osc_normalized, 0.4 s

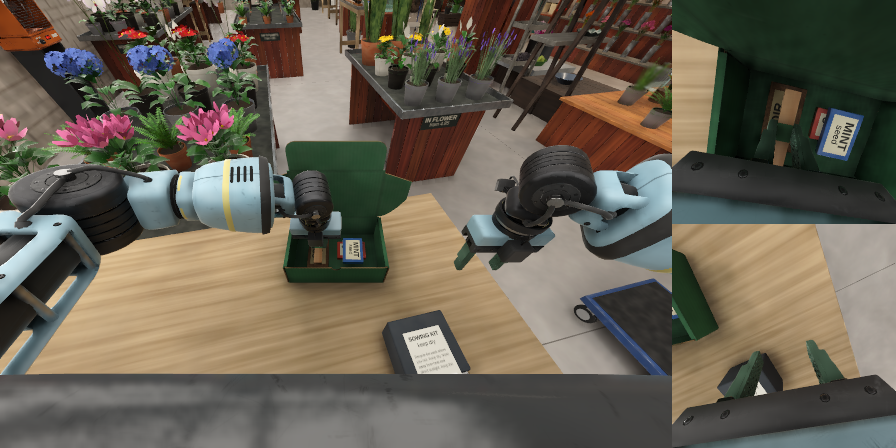R 402 -284 153, 0 -1 -100, 0 -100 1, 61. L 516 46 60, 19 1 -98, 0 -100 -1, 20. Base. Head 0 50. Camera 172 0 548, 64 0 -77, 0 -100 0

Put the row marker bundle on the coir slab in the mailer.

[0.000, 0.000, 0.000, 0.000, 0.000, 0.000, -0.11, 0.018, 0.005, -0.156, 0.000, 0.000, 0.000, 0.98, 0.000, 0.000, 0.000, 0.000, 0.000]
